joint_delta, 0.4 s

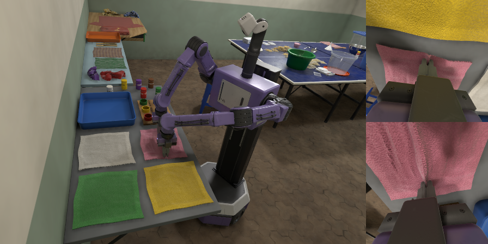R joints 142 -10 -3 114 29 -33 -68, 452 -233 797, 0 0 -100, 88 -47 0, 5. L joints 99 -4 62 60 89 83 -83, 547 -57 797, 0 0 -100, 88 -47 0, 4. Torso joints 664. Base. Camera 1150 612 1632, -60 -57 -57, -74 66 11

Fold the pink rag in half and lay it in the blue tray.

R586482493514525411530498 L558513519520514550480496
